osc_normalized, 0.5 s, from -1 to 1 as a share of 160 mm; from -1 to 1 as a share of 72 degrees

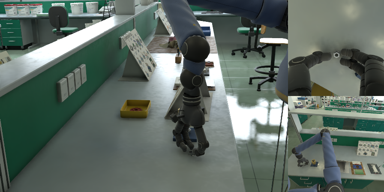R 603 136 13, -1 0 -100, 36 -93 -1, 23, tips 0 -23 159, 15 22 160, -15 22 160. Camera 898 1280 590, -11 -95 -30, -99 12 -3

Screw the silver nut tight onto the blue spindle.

[0.001, -0.002, -0.055, 0.000, 0.000, 0.000, 0.76, 0.000, 0.025, -0.001, 0.000, -0.026, 0.007, 0.000, -0.029, 0.002]
